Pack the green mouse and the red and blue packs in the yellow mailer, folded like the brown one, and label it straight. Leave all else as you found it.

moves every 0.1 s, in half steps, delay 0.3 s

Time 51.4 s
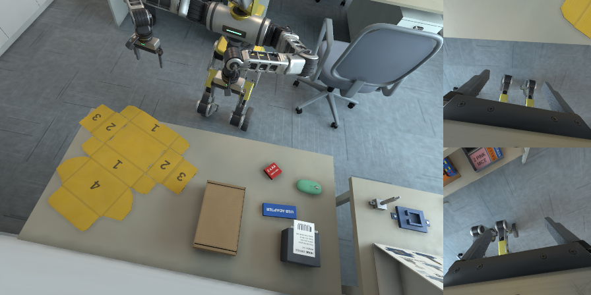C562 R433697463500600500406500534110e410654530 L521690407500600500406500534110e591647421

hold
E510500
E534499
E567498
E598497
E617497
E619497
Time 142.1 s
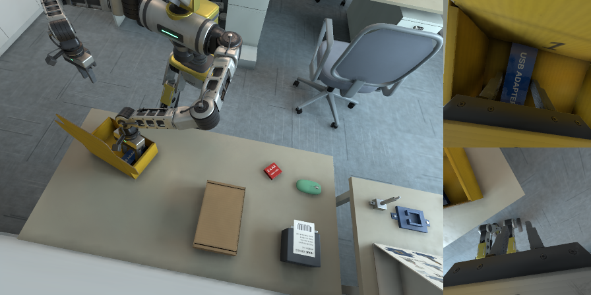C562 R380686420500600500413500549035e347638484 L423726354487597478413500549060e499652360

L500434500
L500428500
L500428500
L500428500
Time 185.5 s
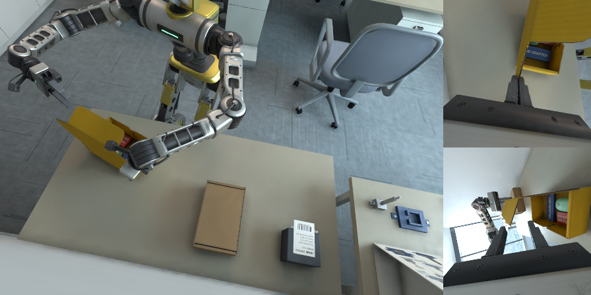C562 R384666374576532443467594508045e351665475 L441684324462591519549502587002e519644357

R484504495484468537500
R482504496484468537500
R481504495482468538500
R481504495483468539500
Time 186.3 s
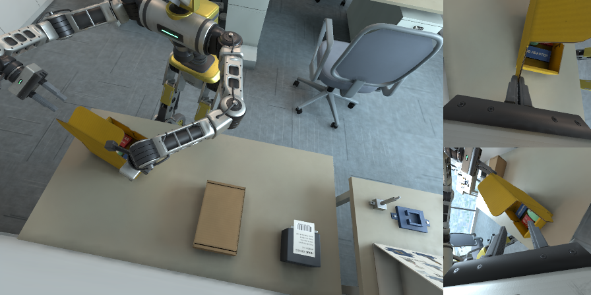C562 R375668372569566470429555457045e354654456 L441684324462591519549502587002e519644357

R478502494484468537500
R478502494482468538500
R479506491482468538500
R482512487484468537500
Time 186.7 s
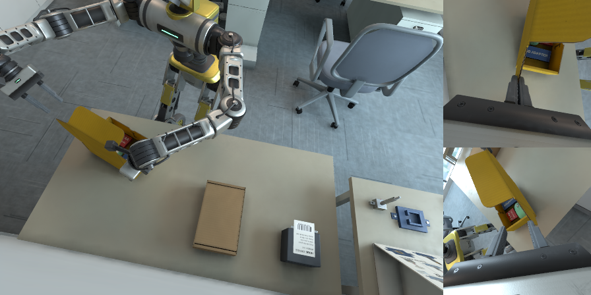C562 R371668371556580476431528433045e356649450 L441684324462591519549502587002e519644357

R492526486489476529500
R507544484493488516500e499508498
R519558485
R522560486
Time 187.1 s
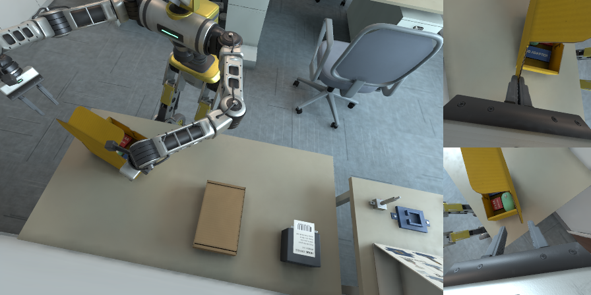C562 R367671368538590477445502416045e357646448 L441684324462591519549502587002e519644357

R518546488500500500500
hold
R502502499
hold
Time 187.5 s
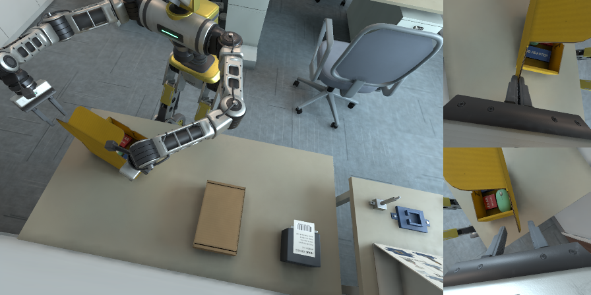C562 R370681365535591476448498415045e358650448 L441684324462591519549502587002e519644357

hold
R500500500500500500460
R500500500500500500460
R500500500500500500460
hold
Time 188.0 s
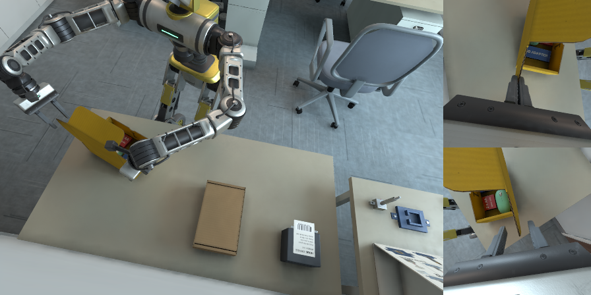C562 R371684365535591476448498415045e358651448 L441684324462591519549502587002e519644357

hold
hold
R503500505498508501500 L502500503500492500500
R509500511498522501500 L506500510498478501500
R510502515496532500500 L509500516498468501500
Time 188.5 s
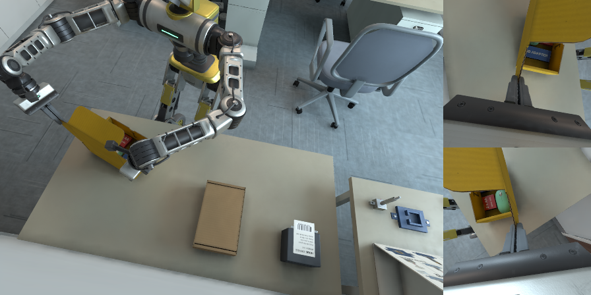C562 R371684365535591476448498415002e358651447 L441684324462591519549502587002e519644357

R513502516496536500500 L508500518499466503500
R513502516496538500500 L505502518499464503500
R514502513497538499500 L504502519499464503500
R513502511497536499500 L504502519501464502500
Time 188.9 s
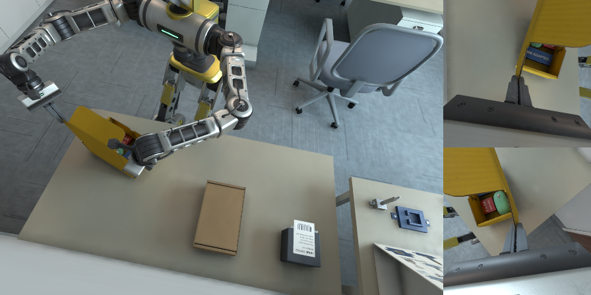C562 R373684367530590470436496423002e355653453 L442684326459590512536504593002e525644357

R515502510496536500500 L502502520501466502500
R517502509495538498500 L502502520501466502500
R517502509496538497500 L502502520501466502500e515490503
R518502508495536498500 L499502519501464502500e513488502
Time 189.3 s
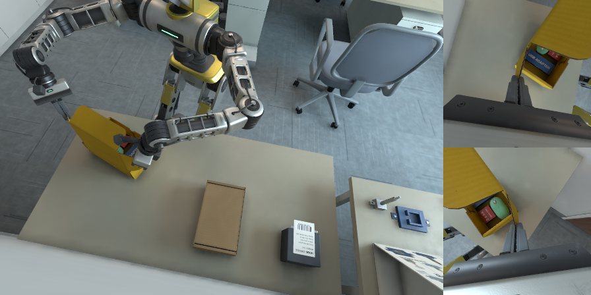C562 R375684369522590461419494441002e352654460 L443684329455589501513506599002e534645358

R517502506495536498500 L496502518500464504500
R519502505495536498500 L498502517502466503500
R518502504495536498500 L496502518502466503500
R518502504495536498500 L495502516502464503500
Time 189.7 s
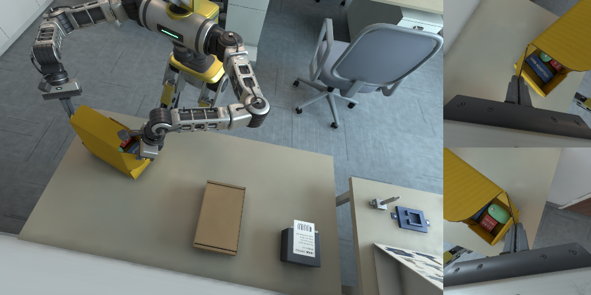C562 R379685372509588453405493470002e351655463 L443685334454588486484507598002e538643359

R519502501495536498500 L494502517502464503500
R519504501495536498500e507500480 L494502517502464503500
R518504499494536497500e510500476 L493502516502466503500
R518502499494536497500e512502473 L493502516502466503500
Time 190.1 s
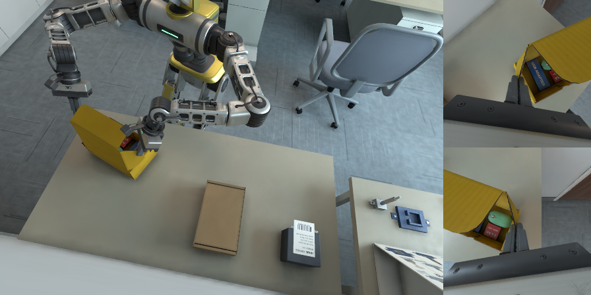C562 R383685373496586450400494497002e352656462 L443685338456586474458506591002e538643359

R517502497495536498500 L490502515502464503500
R517502497495536498500 L490504515503464505500
R518504495494538497500 L489504513503466505500
R516504496492536498500 L491502512503466505500e461496496
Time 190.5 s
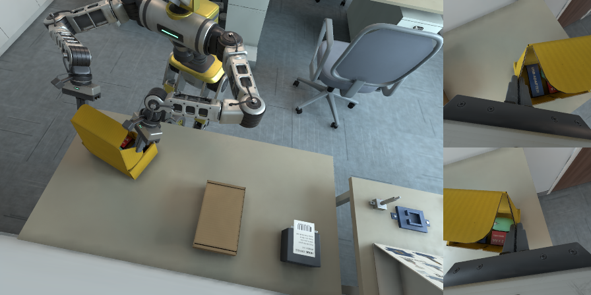C562 R387686373484585449403497525002e354656457 L441686341462585463436505576002e534643358

R514504497490532499500 L488502511501466506500e461494496
R513510502482524505500 L491504512499468507500
R514520513474512515500 L493506513498472508500
R512528521469502518500 L500510516491480509500
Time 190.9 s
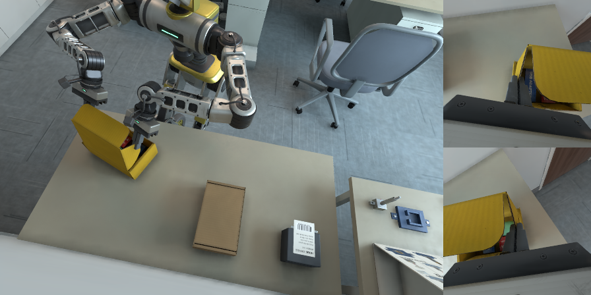C562 R391686372473584452412500548002e358658449 L439686344468583455420502559002e526643357

R510534522467498518500 L507516517482490512500
R509538520470500519500 L512524518475496516500
R510540517471500518500e503530517 L512526518475498516500
R505534513480500513500 L510526517474498515500
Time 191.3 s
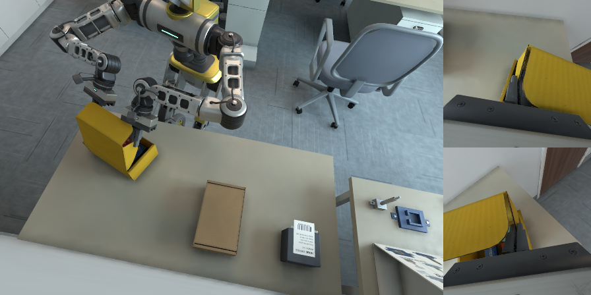C562 R394689374461571442420504559002e359662449 L437688347473578443408498540002e520645357

R501522506493500504500 L509528516474498515500
L506522510480500513500
L502510503
L501504502495500503500
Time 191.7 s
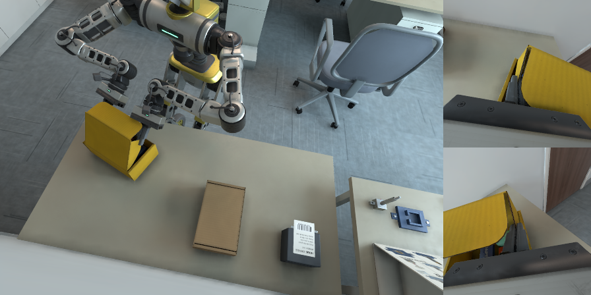C562 R397694378453549427418507557002e359668453 L439693351465560428408495539002e521651357

hold
hold
hold
R498500501502502499526
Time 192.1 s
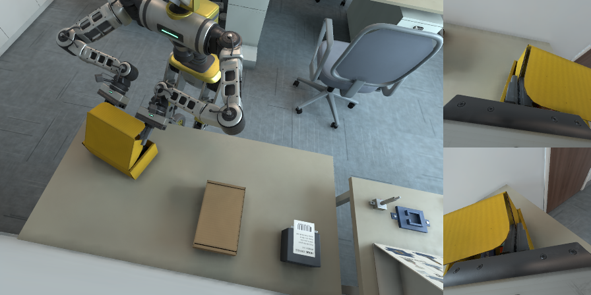C562 R397696378453549427418507557002e360669453 L440696352462551423409493540002e521655358

hold
hold
hold
R503496505
R507490517
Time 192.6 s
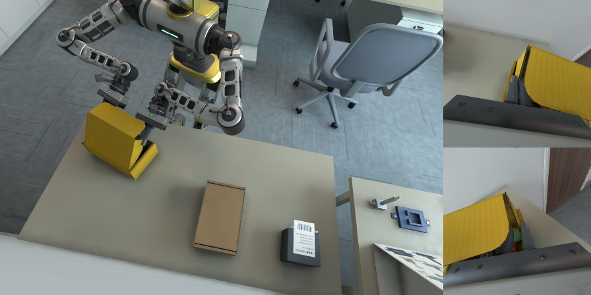C562 R396696378452549427419507558028e360669454 L440696353462550422409493540002e521655358

R509484525
R510484526
R497488527
R473494529
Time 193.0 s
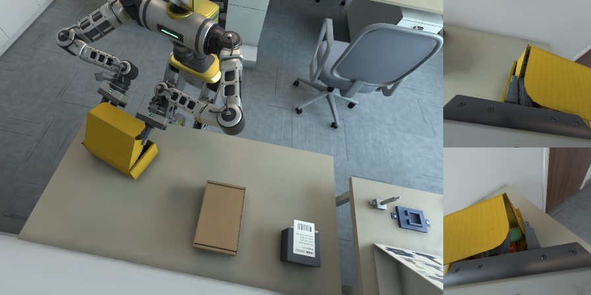C562 R397695380452550427419507558028e359669454 L440696353462550422409493540002e521655358

R457498529
R454500528e470476560
R458480519508490502500
R464442502522472506500
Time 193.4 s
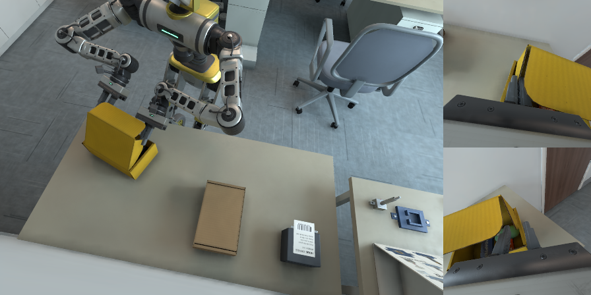C562 R397692385453550427419507558028e357668458 L440696353462550422409493540002e521655358

R476422490530460509500
R485424485534456508500
R497442479534456508500
R511468471534454508500
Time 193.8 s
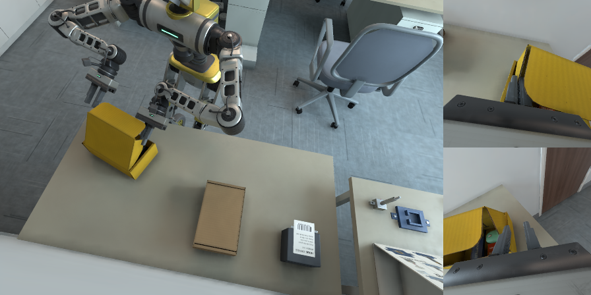C562 R387689390456553427415503553028e350659471 L440696353462550422409493540002e521655358

R521490468534454508500
R524498466534454508500
R525500468534454511500
R524500469534454511500
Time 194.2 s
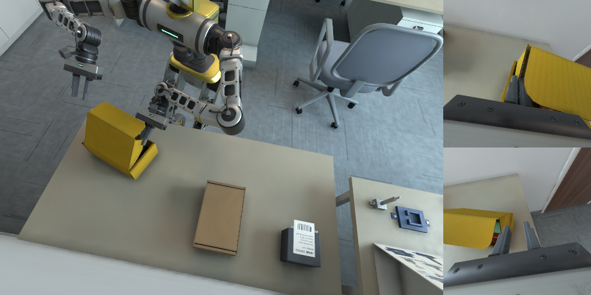C562 R385674385478570432402486517028e348646474 L440696353462550422409493540002e521655358

R522500469535454510500
R521498468534454508500
R521496468533454509500e535472430
R522498469534454511500
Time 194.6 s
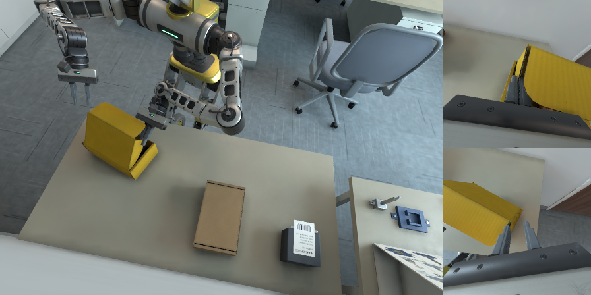C562 R390673377494585448405479478028e351642462 L440696353462550422409493540002e521655358

R520496470534454511500
R517496470533454509500
R526498469531456510500
R543502467528460510500
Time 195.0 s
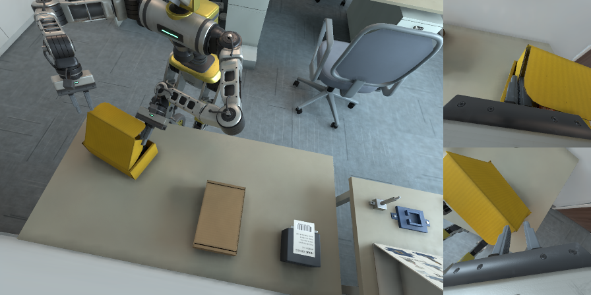C562 R395673370502596471420484442028e358636447 L440696353462550422409493540002e521655358

R563510469522470506500
R582518475
R572516485501498502500
R534508495
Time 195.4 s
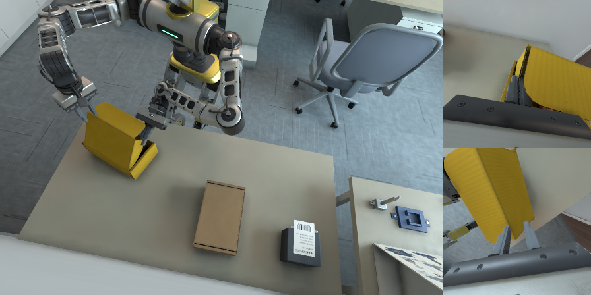C562 R402672364501600496445497416028e373633430 L440696353462550422409493540002e521655358

R505502497
hold
hold
R505506509500500500524
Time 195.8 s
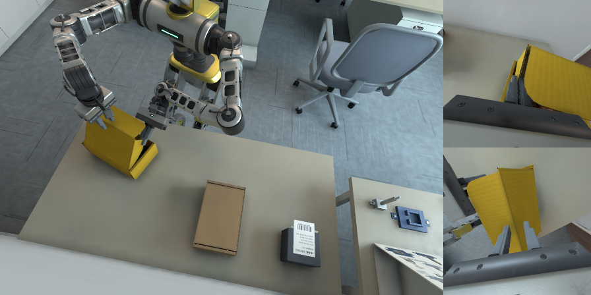C562 R415675360499600501451500413028e383633423 L440696353462550422409493540002e521655358

R509514516
R511516519e485502510
R511514519
R509514520
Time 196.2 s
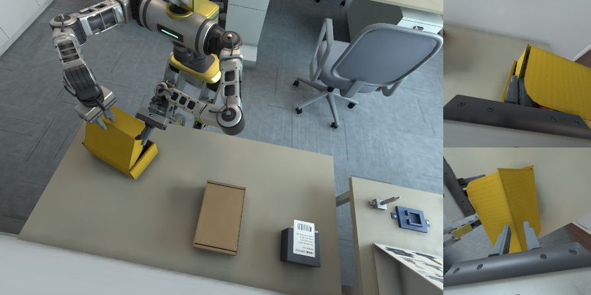C562 R416675361499600500450500413030e382634423 L440696353462550422409493540002e521655358

R510514517
R506510510
R502504503
hold
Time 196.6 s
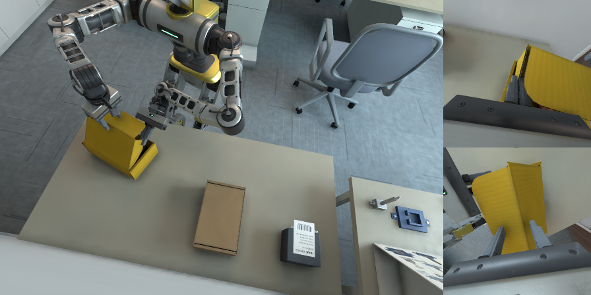C562 R418679365499600500450500413052e379635425 L440696353462550422409493540002e521656358

hold
L497500499500500500526
Le496490497
hold
hold
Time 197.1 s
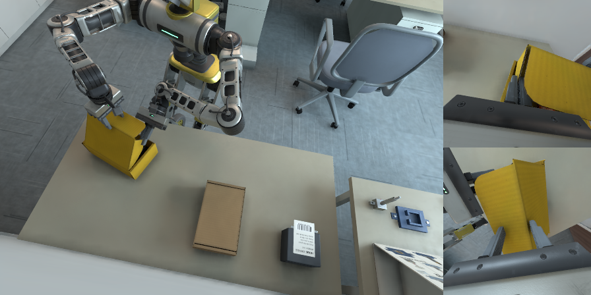C562 R419680366499600500450499413052e379636425 L440696353462550422409493540002e521656358

L506496506
L512490514
L517486518
L518484520
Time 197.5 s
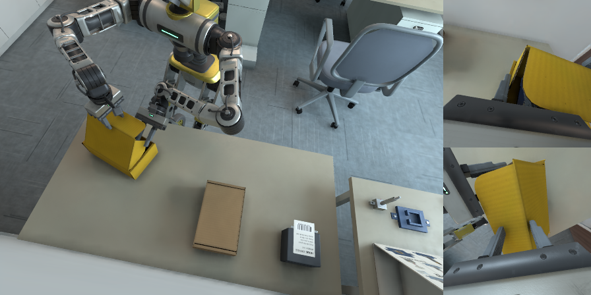C562 R419680366499600500450500413052e379636425 L440696352462550422409493540028e520654358

L525486511
L539494492
L547498478
L549498473e569484509
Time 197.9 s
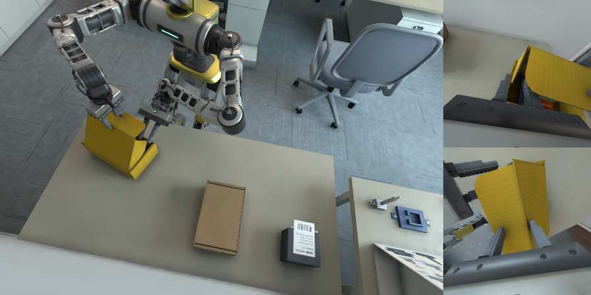C562 R419680366499600500450500413052e379636425 L443693356462550422409493540028e522654358

R502504503498500501500 L537500468508510493500
R504510507493500504500 L517500461521528484500
R506514510488500507500 L502498455529542477500
R507516512488500507500 L500496454530546476500
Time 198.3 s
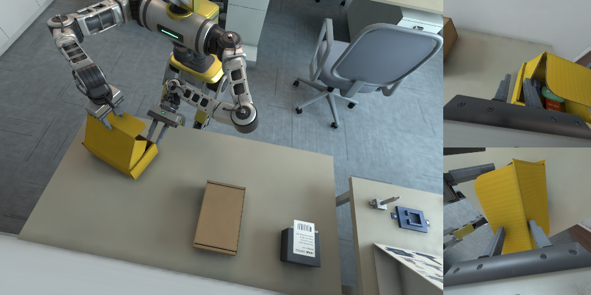C562 R419680366499600500450500413052e379636425 L453692353462550422409493540028e534652359

R507516512488500507500 L499494457531546478500
R506516510488500507500 L502492458533546477500
R506516510488500507500 L502492458532546475500
R506516510488500507500 L503492460530548476500
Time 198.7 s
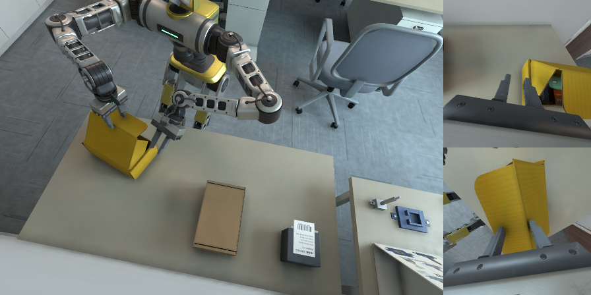C562 R420682368495600492450491414052e376636427 L455692343453569445422497562028e551642364

R506518510488498507500 L505492460530548476500
R506518510488500507500 L507492459530548476500
R504512507491500505500 L499494462525550479500
R502506503 L487496464516554484500
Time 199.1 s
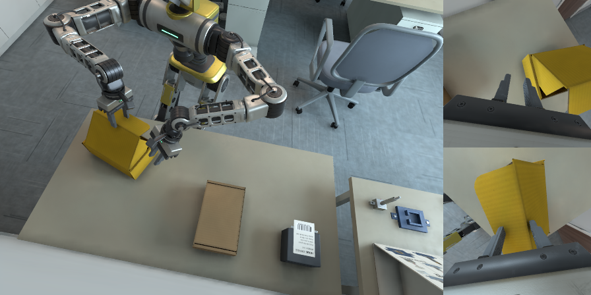C562 R421686371489598482451479415052e374637429 L455690333454586480446491584028e550636364

L474502469504556491500
L459508475493556499500e419508490
L450514480485556506500e429508496
L446514482481556511500e432508497
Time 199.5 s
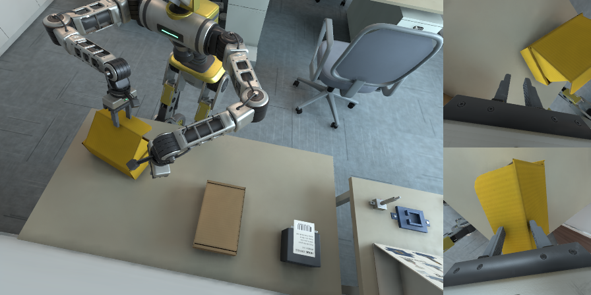C562 R422688372485596476453472417052e373638430 L456689326465593509474481595028e533636359

L439516486482554512500
L427518497483552511500
L417522516488540511500
L415526536494520510500
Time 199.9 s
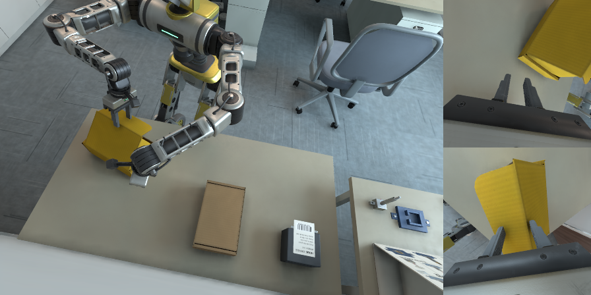C562 R422688372486596476453472417052e373638430 L445691320470594518521489597028e516638357

L413528549500506509500
L413526553503502510500e452514513
Re500496500 L412526556503500510500
L415524557505498509500
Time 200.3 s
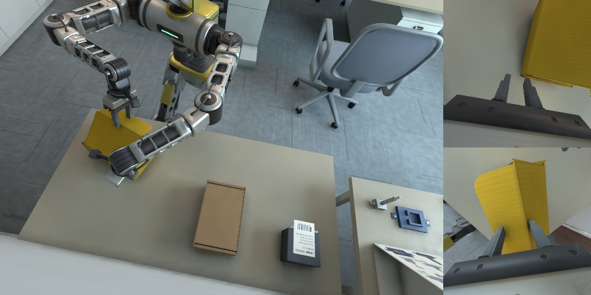C562 R422688372486596476453472416052e373638430 L427696324468593519549499587028e501643359

L435520543504500507500
L470512519502500503500
hold
hold
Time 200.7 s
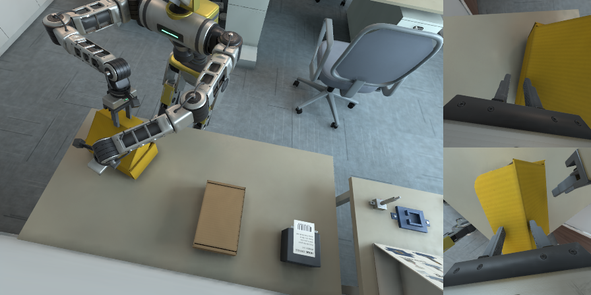C562 R422688372486596476453472416052e373637430 L408701336462590522549500587028e489646363

L501526502500500500472
R500502496 L501550502
R497508490 L503554505
R492514486 L506542506
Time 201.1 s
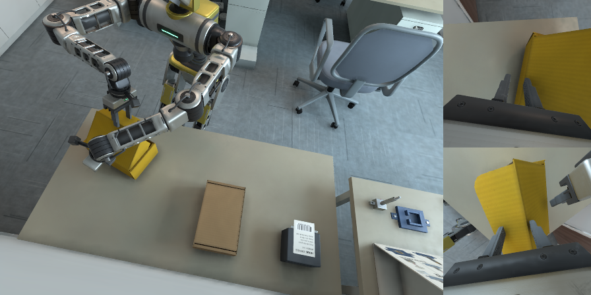C562 R422688372486596476453472416052e373637430 L404703338460589522549500587028e487648364

R490516483 L505524504
R488518482
R488518482
R488518482
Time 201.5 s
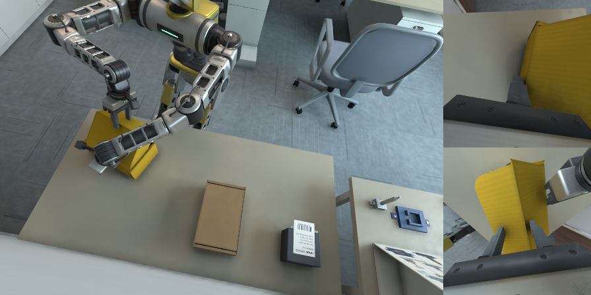C562 R421689371486596476453472416052e373638429 L405713339461589522549500587000e487653365

R488518482
R490518485497500502500
R496522493488500507500
R501526502482500512500
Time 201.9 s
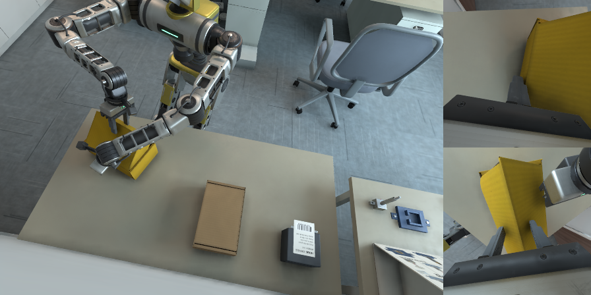C562 R420692367486596476453473416052e374640429 L405713339460589522549500587000e487653365

R504528507477500515500
R504528507477500513500
R505524509485500506500
R506520510497500502500 L501500502
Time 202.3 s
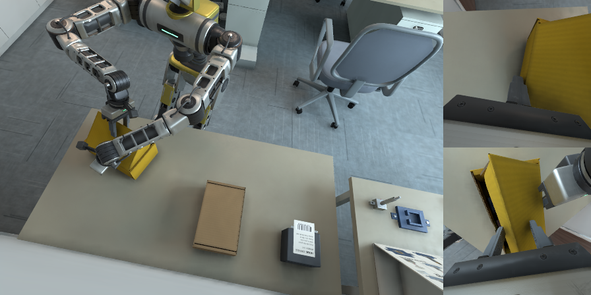C562 R418697366482593469454464419052e373642429 L405713339460589522549500587000e487653365

R507516512512500493500 L499470498
R507512512524500486500 L500438496
R506510510530500483500 L509418488
R505512509531500483500e506500494 L524424482499500498500
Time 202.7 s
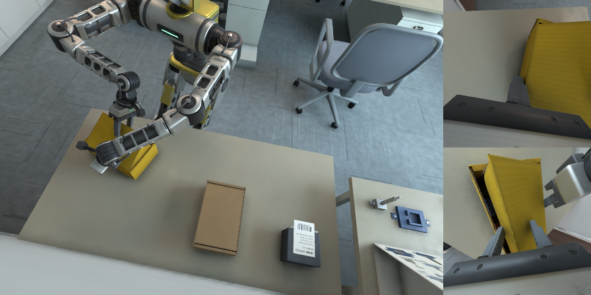C562 R419701367476588459457452424053e373644429 L405713339460589522549500587000e487653365

R505514509530500481500 L551444472497500495500e542462481
R505516509530500481500e502504499 L575462465497500495500e561466478
R504522507530502483500e513522490 L589472462497500495500
R503526505527500487500 L591476463498500492500
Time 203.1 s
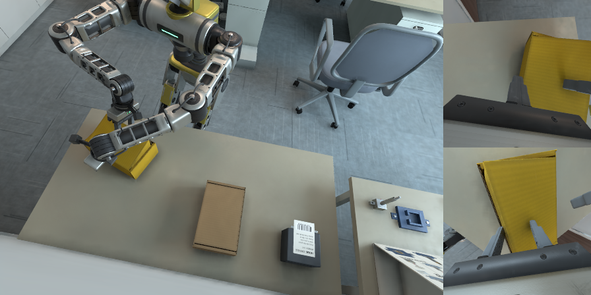C562 R421703369486596477453473416053e373645429 L407698337461589522549500587000e490646363

R502518503517500490500 L589476462498500492500
R501502502 L588476460496502493500
R501470502 L589478462496502493500
R500436500 L582480466497500495500
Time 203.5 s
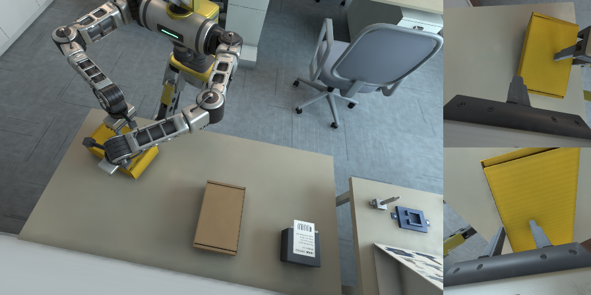C562 R421707370497600495450494413052e376648427 L423692330464591520549500587000e505640358

R500420500 L550486479498500497500
R500424500 L517494493
R500454500
hold
